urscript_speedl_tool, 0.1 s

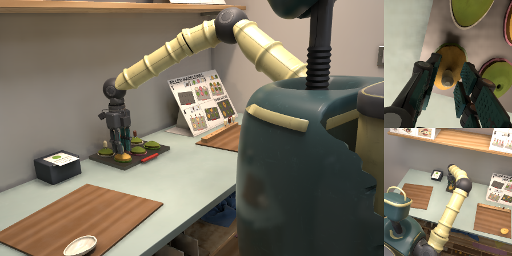R -296 444 1242, 0 100 0, 60 0 80, 30. Base. Camera 514, -1 29 96, 100 5 0

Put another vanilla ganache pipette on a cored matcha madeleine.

speedl(in_tool([0.003, -0.006, -0.066, 0.00, 0.00, 0.00]), a=5)
rq_move(187)
set_base([0.000, 0.000, 0.00])
